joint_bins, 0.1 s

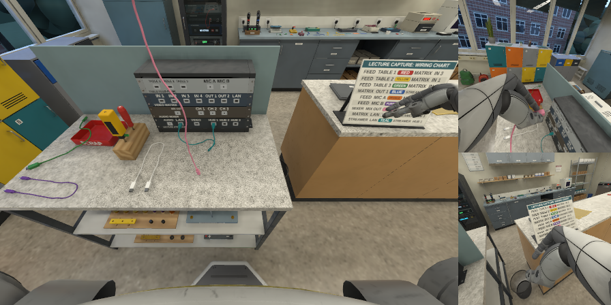R joints 125 124 -117 117 -99 48 -101, 520 -470 1163, 45 45 -77, 71 -70 0, 14, tips 15 29 134, 16 73 135, 7 47 80, -11 43 71. L joints 151 56 -105 97 -84 108 -25, 529 162 1422, 67 0 -75, 1 -100 1, 1, tips 16 -37 135, 17 -59 136, 7 -49 68, -11 -47 60. Torso joints 714. Base. Head 0 48. Camera 133 0 1411, 67 0 -74, 0 -100 0

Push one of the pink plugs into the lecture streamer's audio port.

128 128 128 128 128 128 129 35 128 128 128 128 128 128 128 128 128 128 128 128 128 128 128 128 128 128 128 0 128 128 128 128 128 128 128 128 128 128 128 128 128 128 128 128 128 128
